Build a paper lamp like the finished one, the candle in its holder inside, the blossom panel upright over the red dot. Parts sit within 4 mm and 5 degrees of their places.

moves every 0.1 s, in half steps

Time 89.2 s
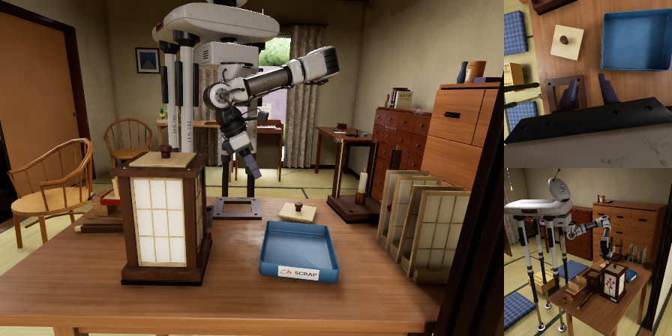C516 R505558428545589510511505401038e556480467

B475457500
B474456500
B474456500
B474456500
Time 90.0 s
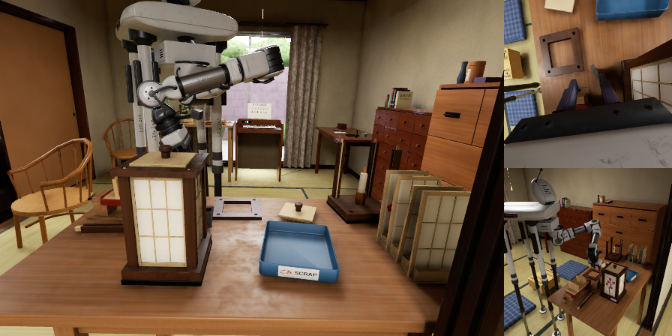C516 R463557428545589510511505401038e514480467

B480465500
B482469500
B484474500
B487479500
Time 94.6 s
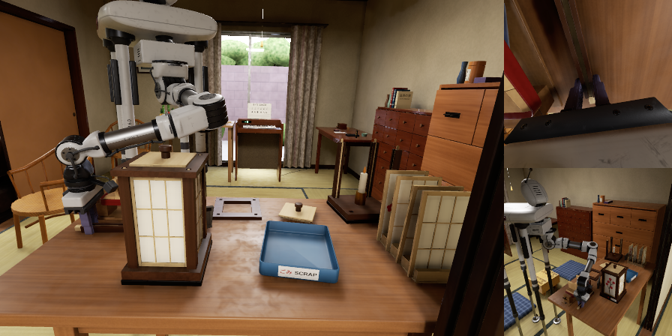C516 R393597416499599510507510401019e473516446

R500456500
R500446500
R500448500
R500468500
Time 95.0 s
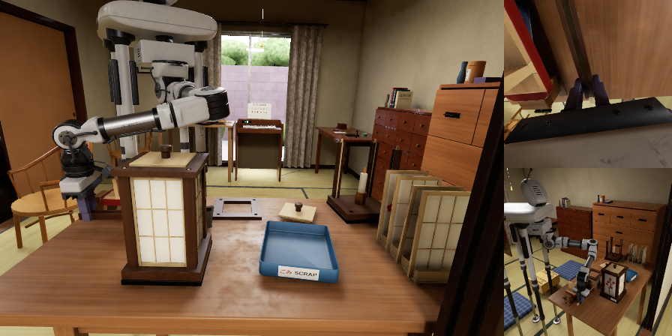C516 R393587416499600510507510401019e475511446

R500488500500500500500
hold
hold
R502464498500490500500
R504426496498480500500
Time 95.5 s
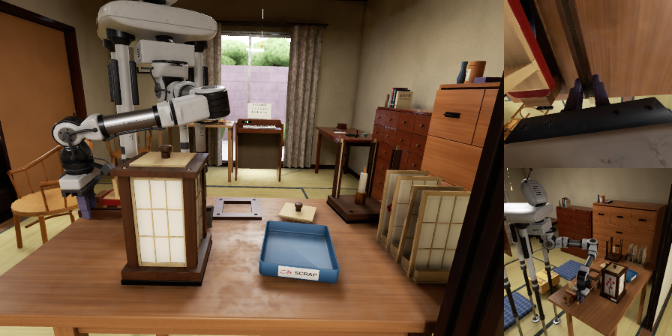C516 R393584416499599510509510401019e475509447

R515398494498472500500
R525392491498470500500
R536392482498468500500
R547396477498468498500e529452527
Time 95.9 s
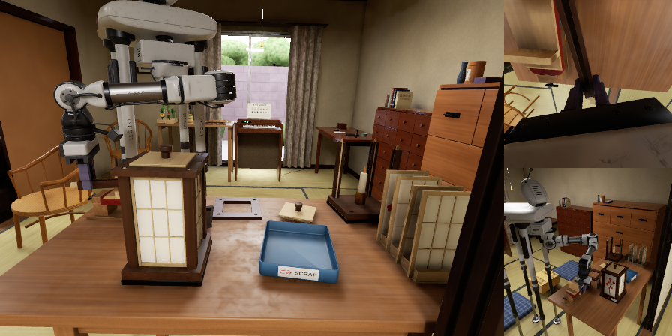C516 R398562414497600508530508405019e480497450

R559404472498468498500
R568412469498470498500
R578422466500470500500
R582428463500468500500
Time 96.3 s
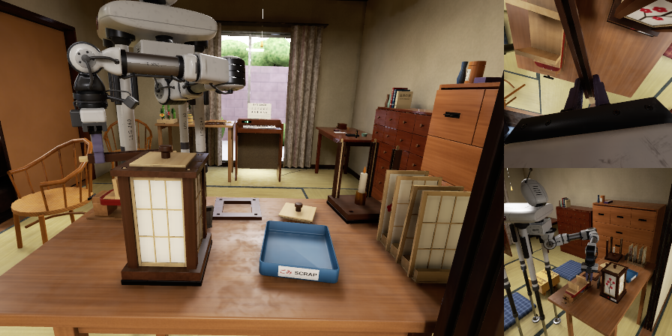C516 R412544407496600506551507414019e487488458

R589436459498468498500
R593442458498468498500
R597450456498468498500
R597454454498470498500
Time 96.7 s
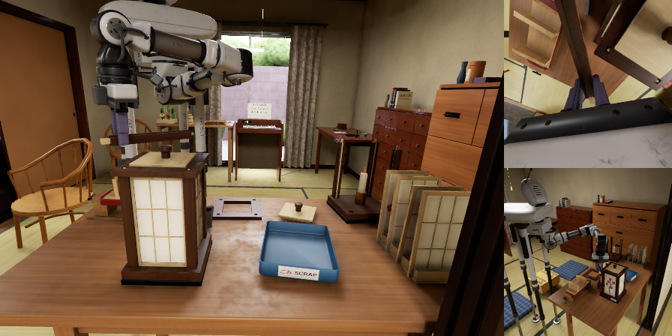C516 R431531398495600504570506428019e492482465

R599460454498470496500
R601466455498468498500
R606474453498468498500
R606480451498468498500
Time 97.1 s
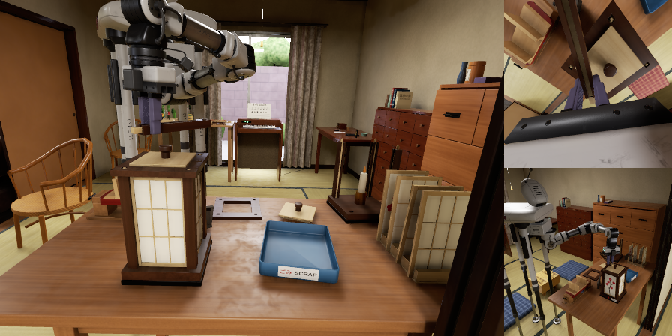C516 R452524388496600502584505446019e493479468

R606488451498468496500
R606496453498470496500
R606510453498470496500
R602526453498468498500
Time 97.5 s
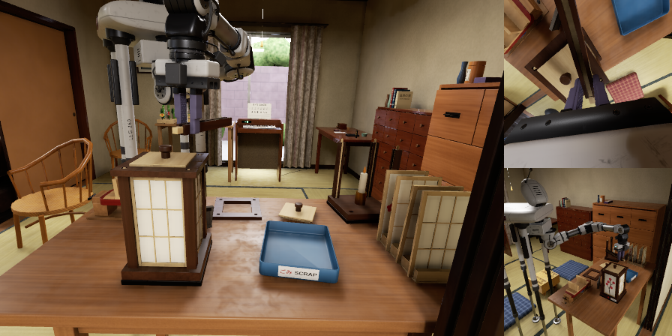C516 R475523378497600501594503466019e492479466

R595548456498468496500
R583568461498468496500
R566588469498468496500
R549604477500470496500
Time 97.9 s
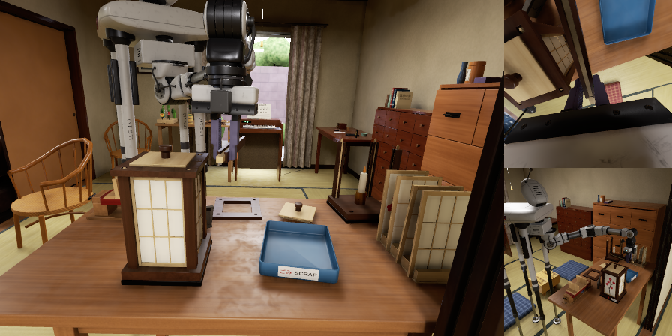C516 R492536370499600500599501489019e489486460

R532614485500478498500
R519618488498486498500
R511618493
R506616497
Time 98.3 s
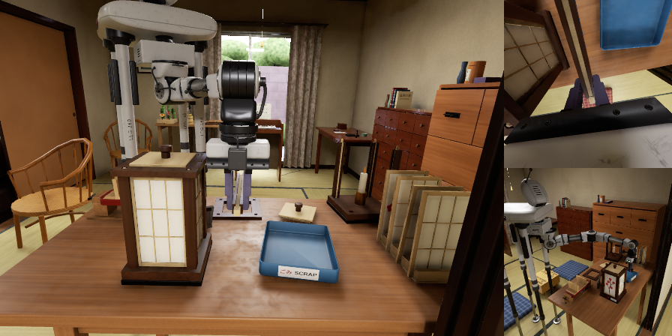C516 R497560368500600500600500501019e489498458

R504616498
R502612498
R500596500
R498576500
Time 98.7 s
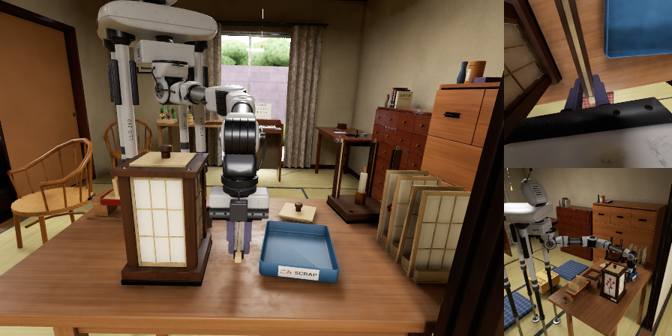C516 R498583367500600500600500501019e487510457

R498542500500500500500
R500514500
hold
hold
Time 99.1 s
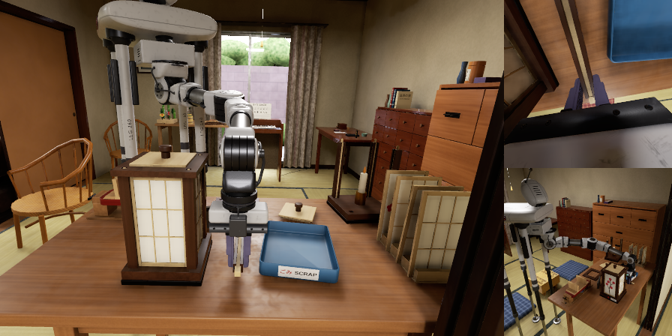C516 R498588367500600500600500501019e486513456

R500528500
R500554500
R500556500502500500500
R500534500
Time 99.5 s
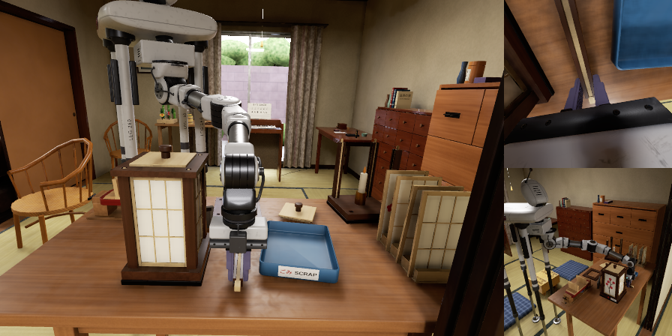C516 R498597367500600500600500501019e484517455

R500514500
R500506500500500500523
hold
hold
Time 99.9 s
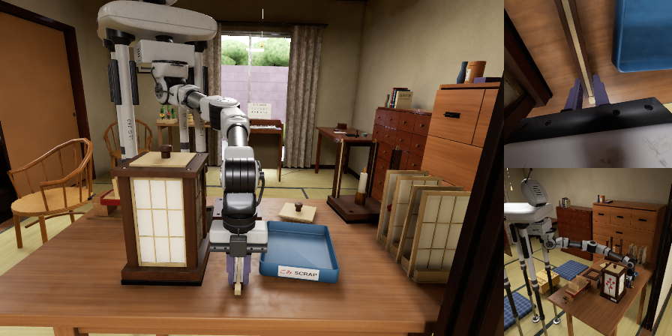C516 R498599367500600500600500501019e483518454

hold
hold
hold
hold
hold
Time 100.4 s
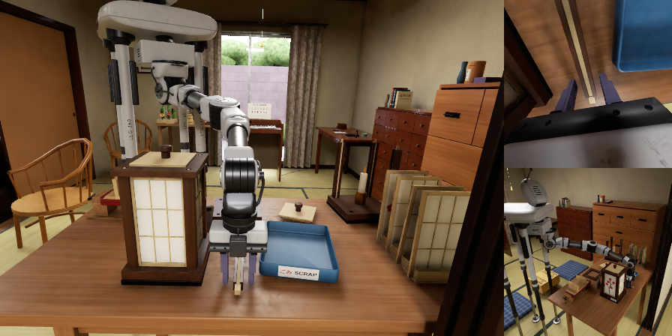C516 R498599367500600500600500501042e483518454

R500476500
R500456502498502500500
R501446508490502501500
R502452518480500500500
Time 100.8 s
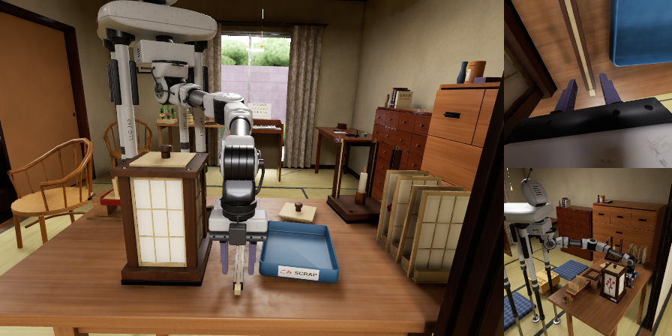C516 R497591368500600497600500500042e487514458

R504466535468500501500
R503480549458500500500e592502637
R501488564450500501500
R498490572444500500500
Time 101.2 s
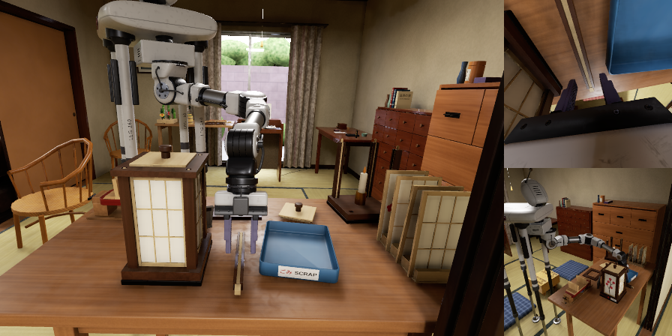C516 R498586377501595469600499500042e506513484

R500492578440502500500
R498496578438502501500
R496498576439502502500
R496502572444502500500
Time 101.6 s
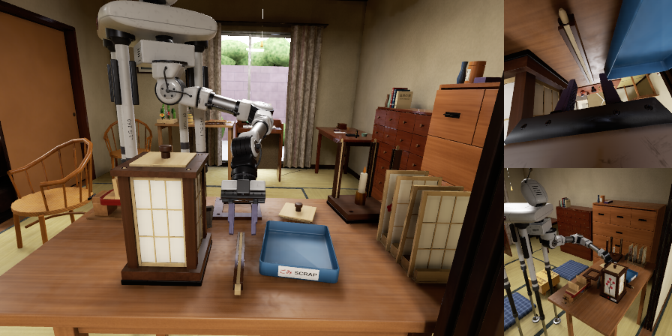C516 R498584393500573431600500500042e511525522

R498510558452502501500
R499516544460500502500
R499514524476500499500
hold
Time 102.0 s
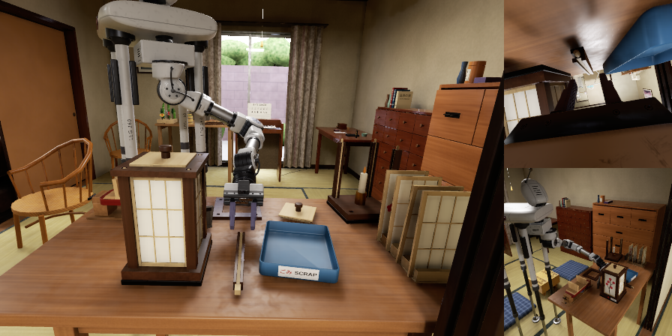C516 R498586403500550413600500500042e502541543

R500502500
hold
hold
hold
R498528502500500502500
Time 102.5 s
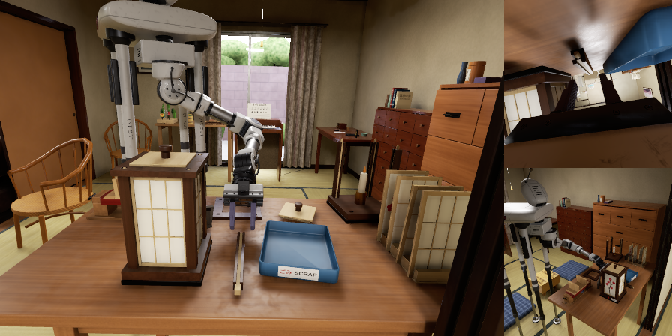C516 R498586403500550413600500499042e502541543

R496554504500498502500
R498558502
R498542502
R500522502
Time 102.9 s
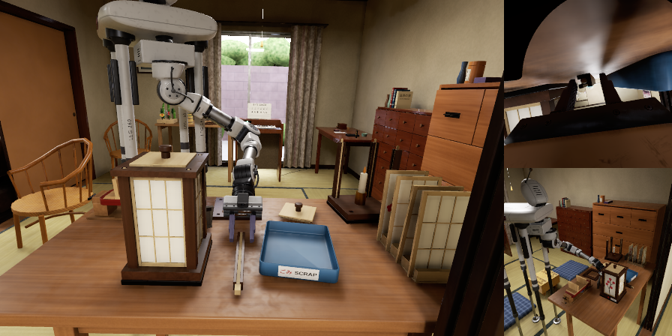C516 R498596403500550413600500500042e499548543

hold
R500512500502500500460
R500512500504500500460
R500512500504500500460
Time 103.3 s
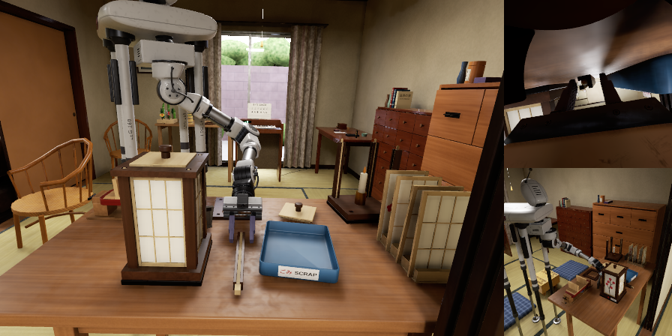C516 R498596403500548413600500500042e498548543

hold
hold
hold
hold
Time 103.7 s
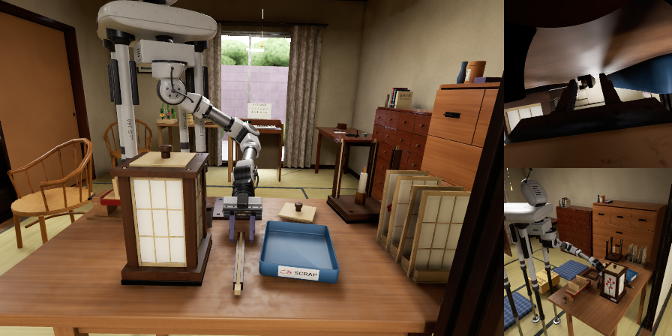C516 R497596403500549413600500500034e498548543

hold
R502512500504500500473
hold
R500508500
R500490500
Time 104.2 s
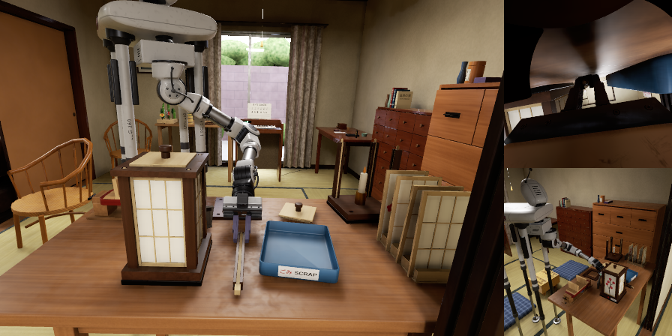C516 R497596404500549413600500500019e498548544

R500468500
R500448498
R500446500e516470504
R500466500
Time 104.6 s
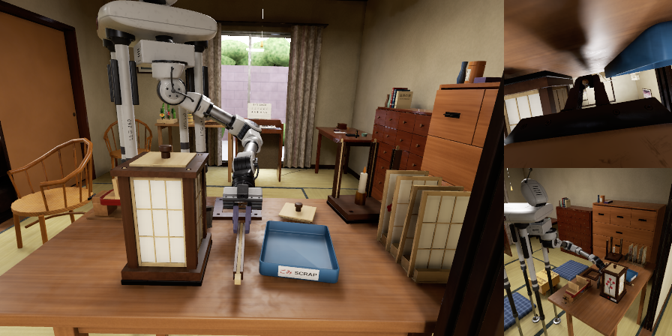C516 R497587403500550414600501500019e501544544

hold
hold
hold
R504482500506486501500
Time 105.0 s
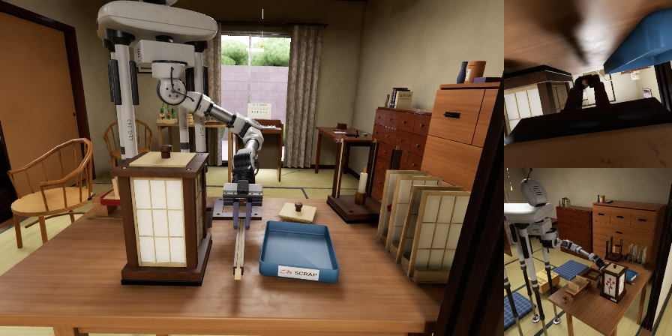C516 R498586404500551414600500501019e501542544

R510462499514470501500
R520448498520456502500
R530442497524450505500e502520442
R541438496525444507500e521492420
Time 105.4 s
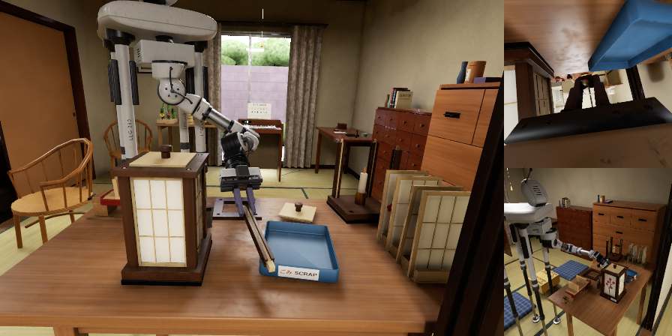C516 R502575403524563427595501532019e498550538

R549438495525442509500e530472405
R555442496525440513500e531460399
R559444496522440516500e529450399
R561448496520440518500
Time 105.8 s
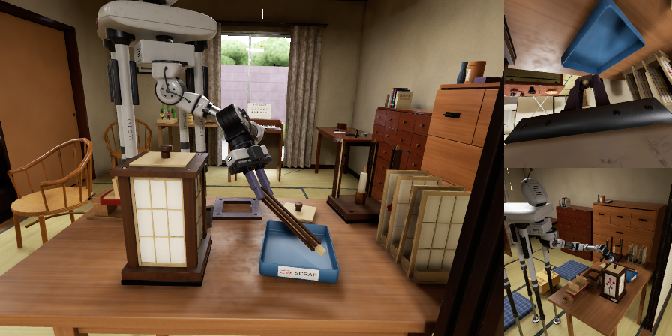C516 R514563402543578454573501569019e504543518

R562452499518440520500
R562456503516440522500e518426425
R564460507514440524500e521408438
R567460509511440525500e514414445
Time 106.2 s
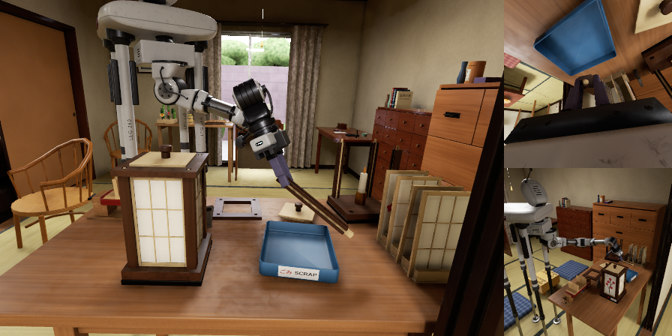C516 R528555403542589483536500593019e508528502

R565464511509442527500e507422452
R565468513505442527500e502430460
R567470517501440526500e501428470
R566472521497440528500e497446470
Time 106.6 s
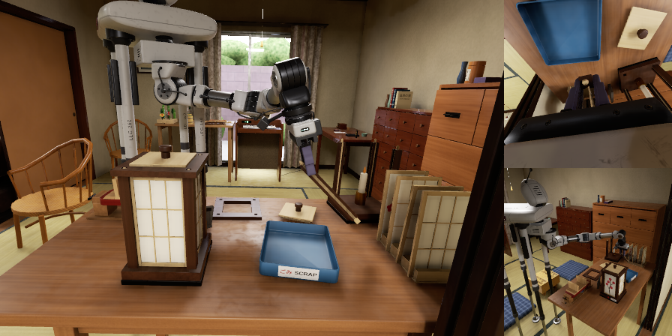C516 R541548406526597502493500600019e509513493

R566472525495442528500e493464473
R563478529493442527500
R563480531489440525500
R561482533487440525500
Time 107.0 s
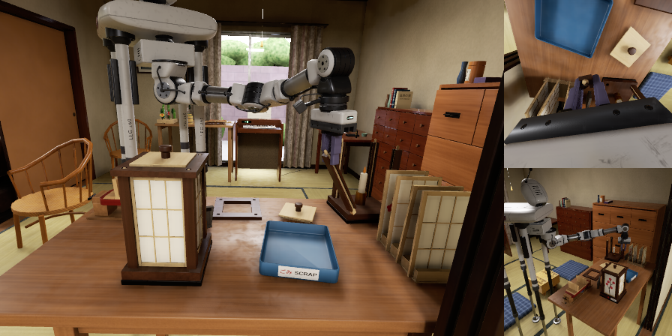C516 R555543412504600502452500588019e508506487

R560482539486442523500
R558486542482442520500
R558488544480440518500
R557488546478440518500
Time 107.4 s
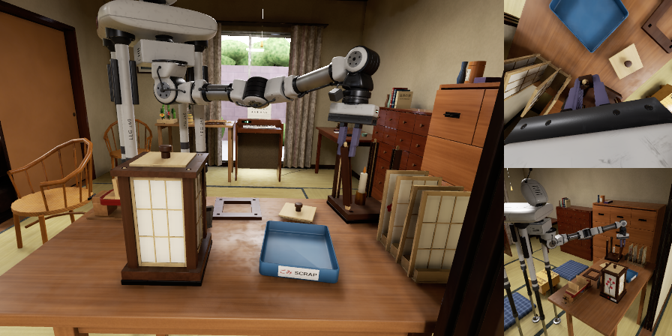C516 R567540420491599488420500560019e508502488

R555490550476442516500
R551494554475442511500
R548496557473442507500
R544498557473444505500
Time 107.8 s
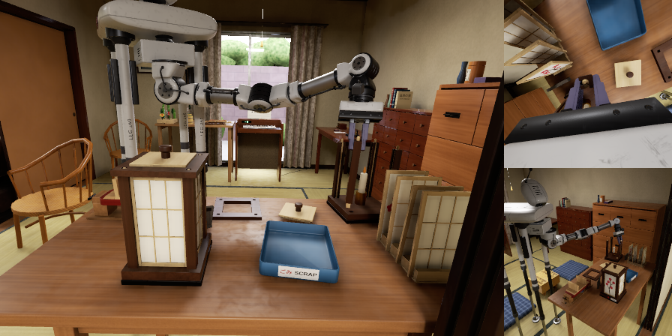C516 R578539432493594465402501521019e512507503

R540502555473446505500
R531508548478454502500
R524510539482464500500
R512506521490478501500
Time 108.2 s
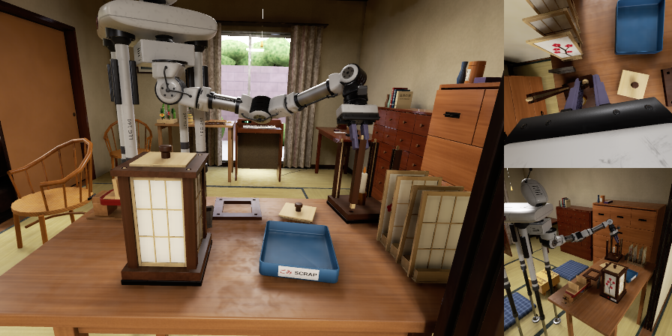C516 R584540441505587451400500490019e513518520

R505504509
hold
hold
R498506502
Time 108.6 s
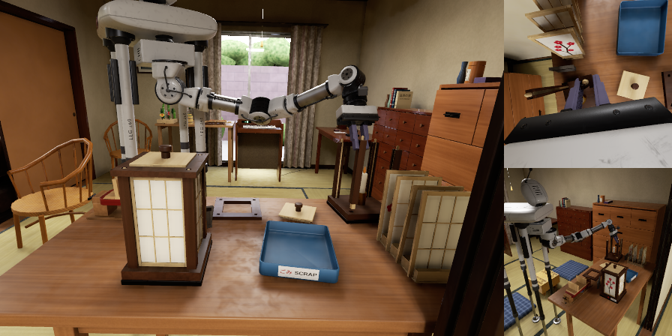C516 R584541441505587451401500489019e512519521

R496512504
R498512502
R500508500
R500506498
